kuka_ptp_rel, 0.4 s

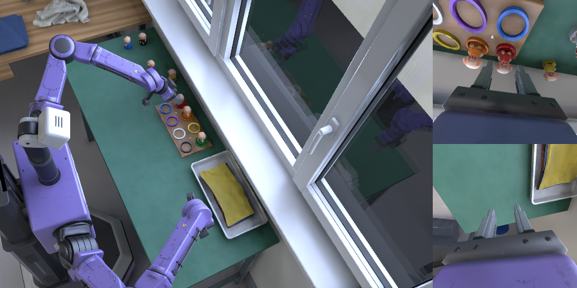R joints 150 61 39 115 83 93 -82, 469 -289 872, 14 2 -99, 99 10 14, 40. L joints 134 58 40 107 -84 -60 72, 603 320 819, 56 5 -83, -10 100 -1, 49. Torso joints 555. Base. Camera 167 -734 2410, 28 42 -86, 92 -38 11

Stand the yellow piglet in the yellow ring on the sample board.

R: PTP_REL {A1 0.02, A2 -0.07, A3 0.03, A4 -0.10, A5 0.07, A6 0.08, A7 -0.09}
L: PTP_REL {A1 5.16, A2 4.46, A3 -2.96, A4 -3.40, A5 5.05, A6 -7.31, A7 0.54}
L: GRIP(53.6)
